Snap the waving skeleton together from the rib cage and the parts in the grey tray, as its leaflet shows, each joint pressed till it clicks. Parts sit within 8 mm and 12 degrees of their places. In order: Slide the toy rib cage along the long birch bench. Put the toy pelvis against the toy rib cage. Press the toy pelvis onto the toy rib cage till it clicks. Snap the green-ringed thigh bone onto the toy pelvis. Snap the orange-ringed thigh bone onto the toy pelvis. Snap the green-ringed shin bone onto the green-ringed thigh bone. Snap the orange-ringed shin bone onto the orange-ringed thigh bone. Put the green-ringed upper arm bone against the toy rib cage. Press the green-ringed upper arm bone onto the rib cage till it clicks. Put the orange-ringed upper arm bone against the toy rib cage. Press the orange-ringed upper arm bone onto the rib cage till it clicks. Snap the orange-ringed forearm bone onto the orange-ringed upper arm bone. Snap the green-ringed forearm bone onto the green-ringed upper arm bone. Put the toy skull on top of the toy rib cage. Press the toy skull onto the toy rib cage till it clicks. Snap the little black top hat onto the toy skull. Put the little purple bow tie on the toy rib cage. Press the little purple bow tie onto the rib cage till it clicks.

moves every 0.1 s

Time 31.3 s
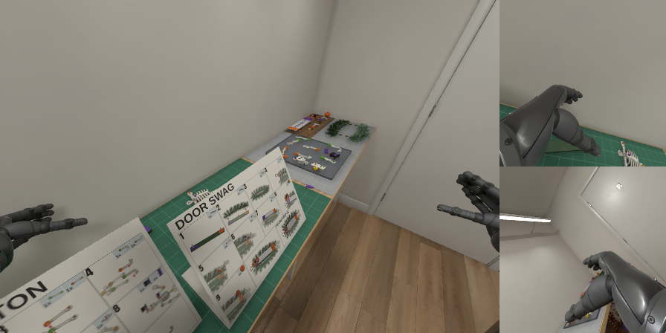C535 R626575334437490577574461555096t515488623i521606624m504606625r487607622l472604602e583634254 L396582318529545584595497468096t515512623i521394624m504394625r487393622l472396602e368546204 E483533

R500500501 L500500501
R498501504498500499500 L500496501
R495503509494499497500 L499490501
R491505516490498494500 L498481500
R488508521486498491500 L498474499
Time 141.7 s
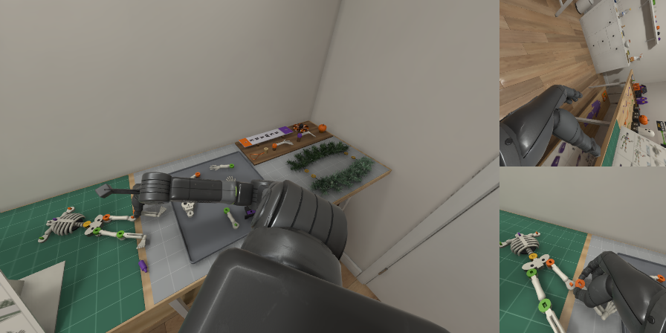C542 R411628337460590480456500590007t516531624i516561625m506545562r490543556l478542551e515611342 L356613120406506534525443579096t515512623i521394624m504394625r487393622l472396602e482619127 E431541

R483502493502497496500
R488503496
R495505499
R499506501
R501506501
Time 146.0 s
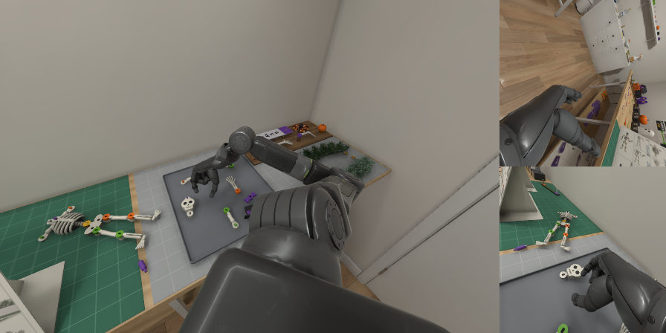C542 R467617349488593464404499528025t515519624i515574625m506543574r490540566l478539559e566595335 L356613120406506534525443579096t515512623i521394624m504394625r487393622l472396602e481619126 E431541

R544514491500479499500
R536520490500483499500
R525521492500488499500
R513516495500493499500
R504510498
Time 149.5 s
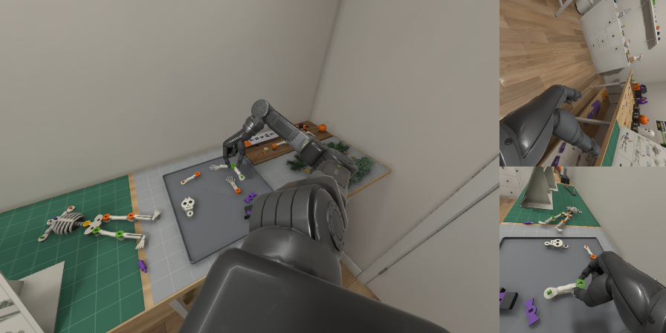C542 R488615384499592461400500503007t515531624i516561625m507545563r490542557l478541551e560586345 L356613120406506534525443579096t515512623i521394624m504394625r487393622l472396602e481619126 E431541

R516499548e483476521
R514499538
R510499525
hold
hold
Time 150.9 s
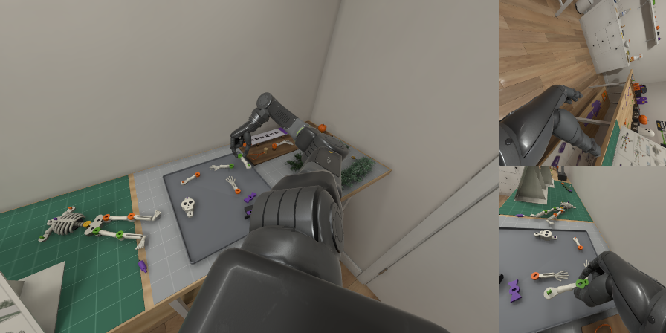C542 R493615397500593462400501502007t515531624i516561625m507545563r490543556l478542551e554578352 L356613120406506534525443579096t515512623i521394624m504394625r487393622l472396602e482619126 E431541

B504503504
B511510512
B519518521
B527525529
B534531536
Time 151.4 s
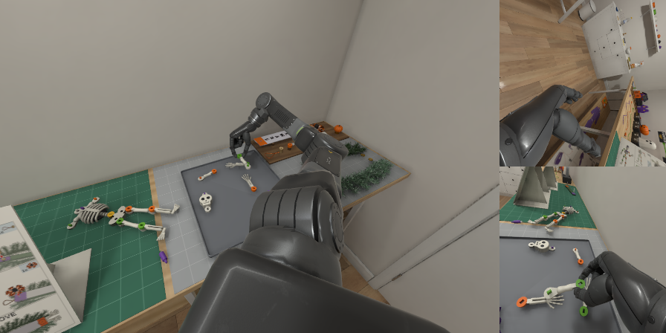C542 R491615397500593462400500502007t515531624i516561625m507545563r490543556l478542551e556578352 L355613119406506534525443579096t515512623i521394624m504394625r487393622l472396602e481619127 E431541

B539537542
B544542548
B547545552
B549548555
B550549556
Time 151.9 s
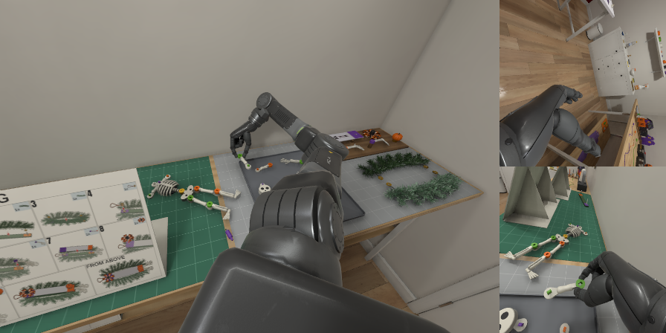C542 R492615397500593462400501502007t515531624i516561625m507545563r490543556l478542551e560578351 L356613119406506534525443579096t515512623i521394624m504394625r487393622l472396602e483619127 E431541

B551549556
B549547554
R500499500 B546545552
B542541547
B538536542
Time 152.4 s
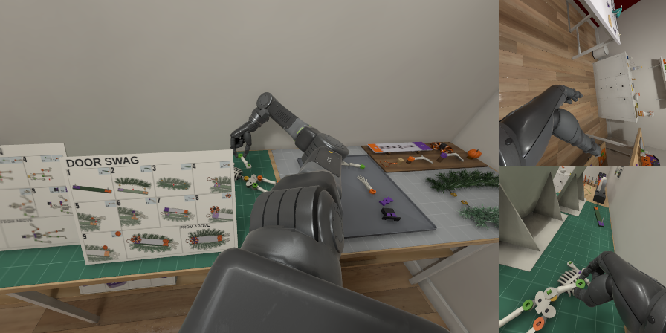C542 R493615397500593462400501502007t515531624i516561625m507545563r490543556l478542551e559578352 L356613120406506534525443579096t515512623i521394624m504394625r487393622l472396602e484619128 E431541

B532530535
B526524528
B518516519
B510509510
hold
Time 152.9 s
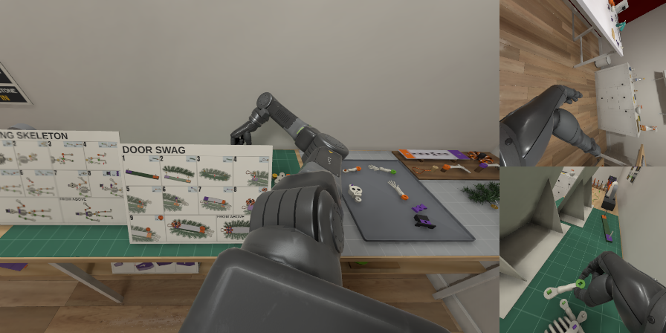C542 R493615397500593462400501502007t515531624i516561625m507545563r490543556l478542551e555578352 L356614120406506534525443578096t515512623i521394624m504394625r487393622l472396602e483619127 E431541

hold
hold
Rt503517494
hold
hold
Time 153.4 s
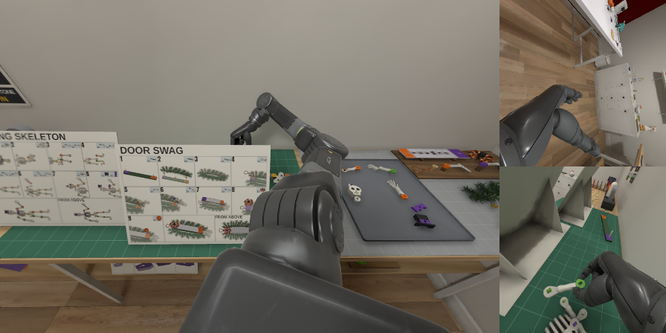C542 R493615397500593462400501502007t517531624i516561625m507545563r490543556l478542551e554578352 L356613120406506534525443579096t515512623i521394624m504394625r487393622l472396602e482619126 E431541

hold
hold
hold
hold
hold
R497506499
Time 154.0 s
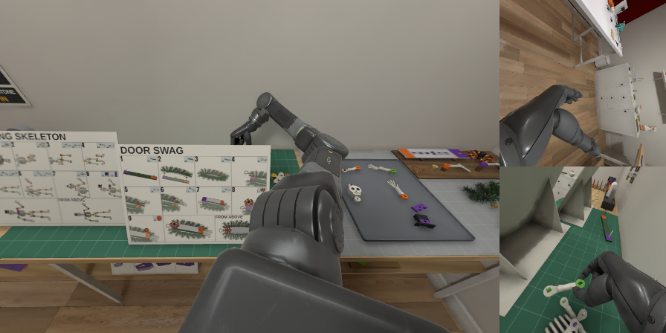C542 R493615397500593462400501502007t517531624i516561625m507545563r490543556l478542551e554578352 L356613120406506534525443579096t515512623i521394624m504394625r487393622l472396602e481619126 E431541

R495513498500499500500
R495525498
R496531499
R498530500t500516495
R498523500
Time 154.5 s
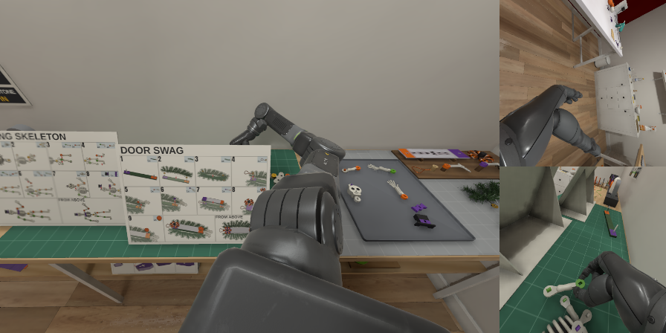C542 R491626397500592462400501501007t517531624i516561625m507545563r490543556l478542551e552581351 L356613120406506534525443579096t515512623i521394624m504394625r487393622l472396602e482619126 E431541

R499512500
hold
hold
hold
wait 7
R506501495499500501500
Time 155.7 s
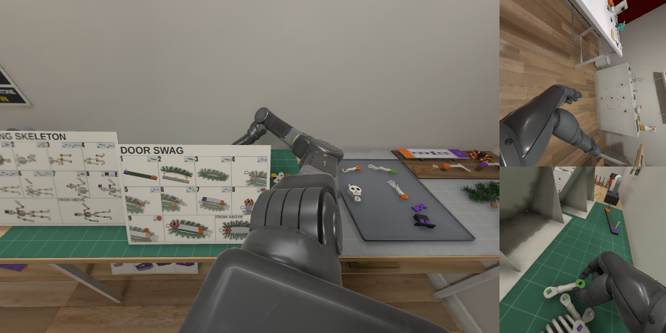C542 R491629397500593462400501501007t516531624i516561625m507545563r490543556l478542551e552582351 L356613120406506534525443579096t515512623i521394624m504394625r487393622l472396602e482619126 E431541

R514502490498500502500
R519503487497500502500e516508487
R519502487497500502500e515506488
R512503491
R504505496
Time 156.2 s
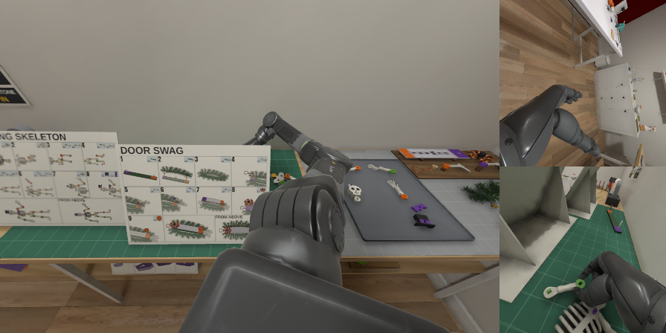C542 R499631392497591459400497502007t516531624i516561625m507545563r490543556l478542551e558585346 L356613120406506534525443579096t515512623i521394624m504394625r487393622l472396602e481619126 E431541

R499505500
R498505500
R498505500
R499506499
R499505500
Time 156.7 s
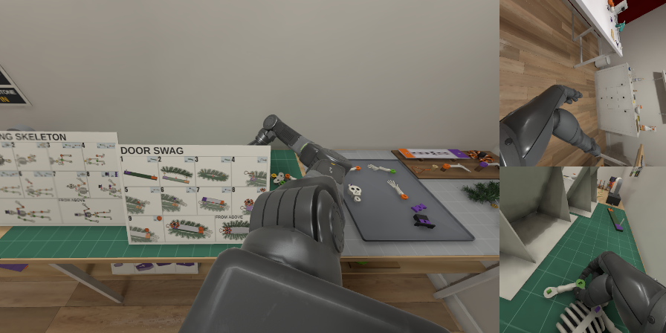C542 R499634392497591459400498501007t516531624i516561625m507545563r490543556l478542551e557586346 L356613120406506534525443579096t515512623i521394624m504394625r487393622l472396602e481619126 E431541

hold
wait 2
Rt500508498i501491498
Rt501500500i500499500
Rt500499500i500501500
Rt500498500i500501500
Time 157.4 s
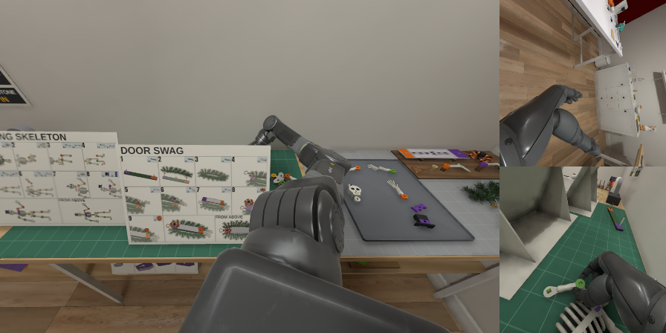C542 R499634392497591459400497501009t516530624i516562626m507545563r490543556l478542551e557587347 L356613120406506534525443579096t515512623i521394624m504394625r487393622l472396602e481619127 E431541

Rt500498500i500502500
Rt500498500i500503500
R499499499t500498500
Ri500502500m500499503r500499502l500499502
Rt499499500m500499507r500499504l500499503
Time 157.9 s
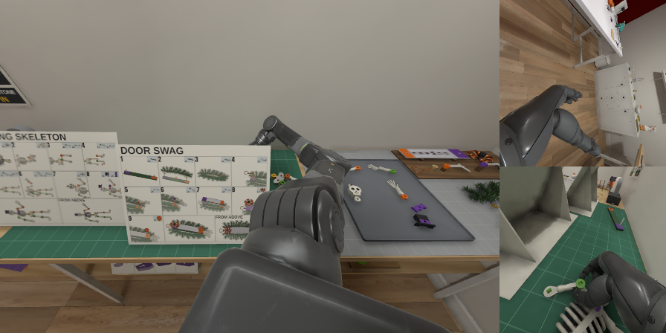C542 R499635392497591459400498501013t516527624i516566626m507545563r490542556l478542551e557587346 L356613120406506534525443579096t515512623i521394624m504394625r487393622l472396602e481619126 E431541

Rm500498507r500497505l501498506
Rm499500507r500499506l500499504
Rm499500505
R499495500m500500502r500500504l500500502
R499489500m500500502r500500502
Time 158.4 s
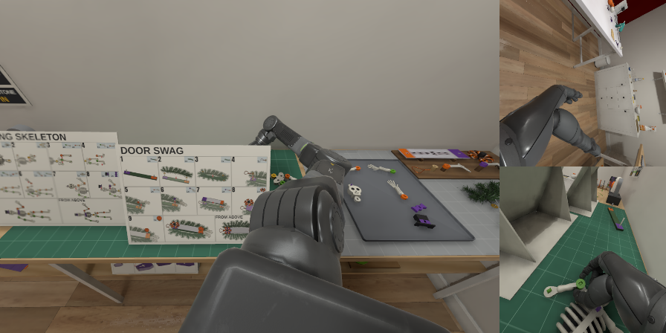C542 R499634392497591459400498501013t515527624i516566626m506543573r490540563l478540556e557587346 L356613120406506534525443579096t515512623i521394624m504394625r487393622l472396602e481619126 E431541

R499488500r500500502
Rl500500501
R499497500r500500501
Rl501500501
hold
hold
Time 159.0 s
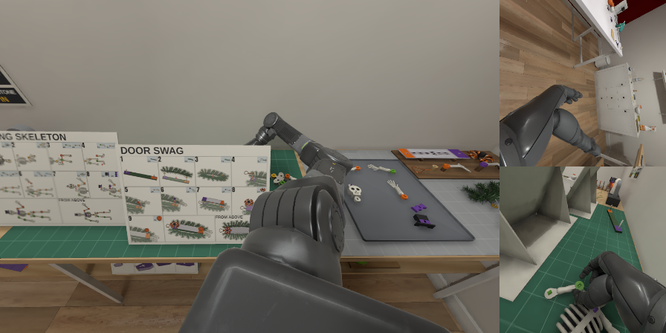C542 R499631392497591459400498501013t515527624i516566626m506543574r490540566l479540559e558586346 L356613120406506534525443579096t515512623i521394624m504394625r487393622l472396602e481619126 E431541

Rl500499501
Rt500505500i500494500
R499498499
Rt500505500i500493500
Rt500505500i501493500
Rt500504500i501493500
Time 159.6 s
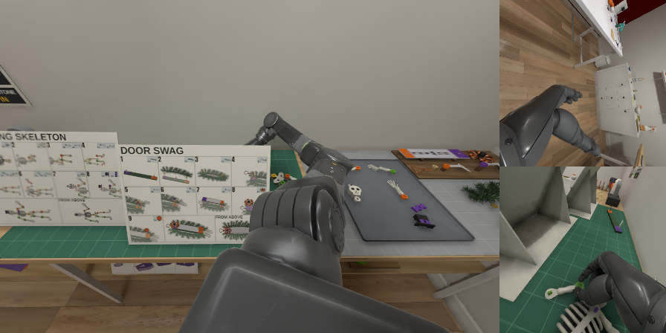C542 R499631392497591459400497501002t515533624i516558626m506543574r490540566l479539559e558586346 L356613120406506534525443579096t515512623i521394624m504394625r487393622l472396602e481619126 E431541

Rt500504500i501493499
Rt499505500i500494499
R499500500t499505500
R499503500t500505500i500498500
R498506500t500505500
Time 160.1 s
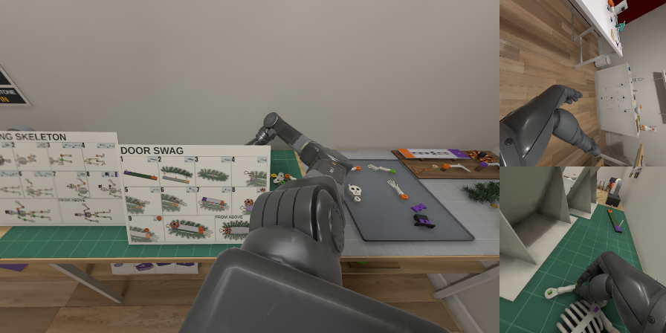C542 R499631392497591459400497501000t515539625i517552626m506543574r490540566l479539559e558586346 L356613120406506534525443579096t515512623i521394624m504394625r487393622l472396602e481619126 E431541

R498507500t501505498i501495498
R499509500500500500500t502515494i503485494m500500498r500500498l500501498
R499506500t503525488i505476488m500500497r500500497l501500497
R500502499t503530486i504473486m500500497l501501497
R500499499m500500497r500500497l501501498
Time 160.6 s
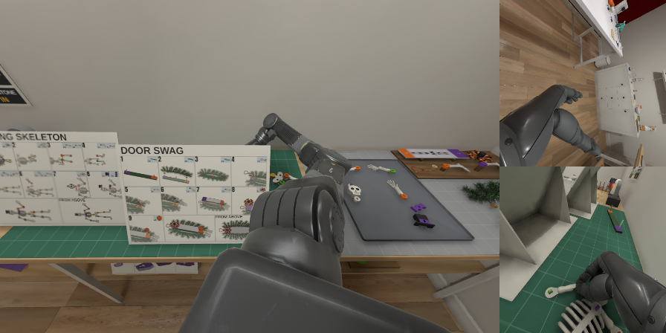C542 R499632392497591459400497501000t514540624i518548625m506543571r490540563l479540557e557586347 L356613120406506534525443579096t515512623i521394624m504394625r487393622l472396602e481619127 E431541

Rm500500497r500500497l501500498
R499500500t503519493i503484493m500500497l500500498
R499500500t503516495i502488495m500500497r500500497l500500498
Rr500501498
Rt502513496i501491496m500501499l500501499
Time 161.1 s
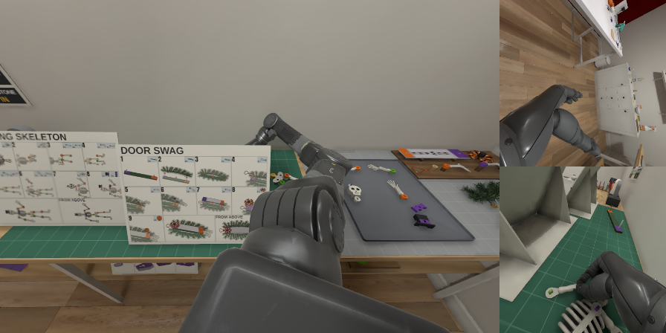C542 R499632392497591459400497501000t514540625i517549625m506543567r490540559l479540554e557586346 L356613120406506534525443579096t515512623i521394624m504394625r487393622l472396602e481619127 E431541

Rt502510497i501493497r500501500
R500500500t502499499i500503500m500500503r500500502l500500502
R500499500t501486500i498518501m500500506r500500504
R500495500t501480500i498524501m500500506l501497504
R504489502t500483500i498522500m500500502l501498503
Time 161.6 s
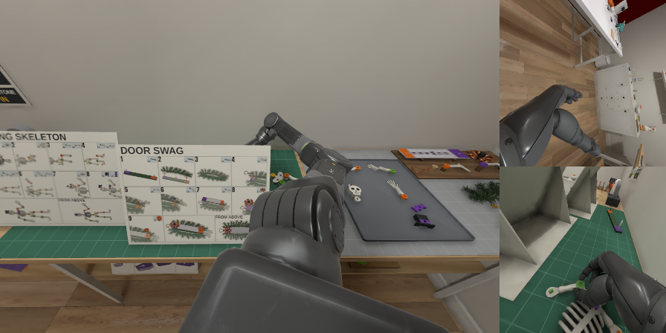C542 R499631392497591459400497501014t515526625i515568626m506544573r490541563l479539557e558586346 L356613120406506534525443579096t515512623i521394624m504394625r487393622l472396602e481619126 E431541

R514481506t500491500m500500502r500500502l500499504
R525478510i500502499r500500502l500500501
R533481512i500499500l500501501
R535487513r500500502
R533492512
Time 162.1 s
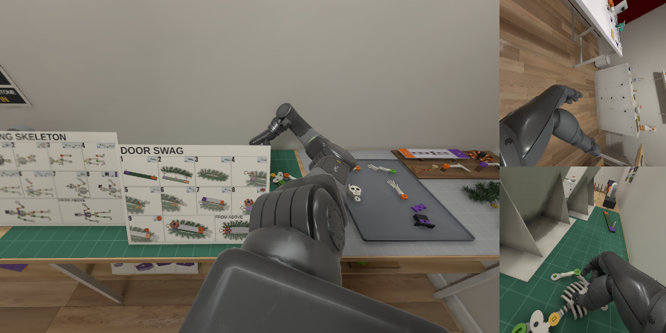C542 R513623397496591459400497502022t515521624i515573625m506544574r491541566l479539559e559583347 L356613120406506534525443579096t515512623i521394624m504394625r487393622l472396602e481619126 E431541

R525495510
R513498505
hold
R499499500500500499500
hold
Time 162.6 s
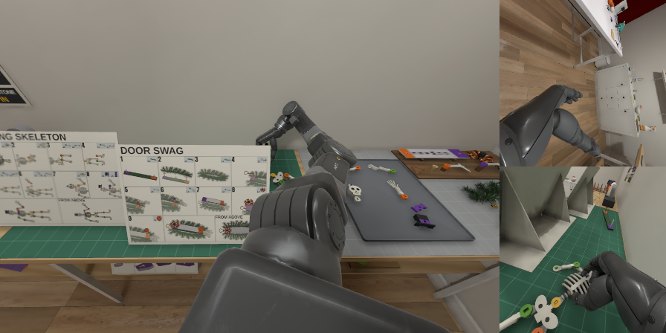C542 R518623399497591459400497502022t515521624i515573625m506544574r491541566l479539559e559581348 L356613120406506534525443579096t515512623i521394624m504394625r487393622l472396602e481619126 E431541

R499498500t500498500i500501500
R502494501500504500500e506498497
R506488502500508500500e510499494
R511487504500514500500e514502490
R514489505500518499500e516505486
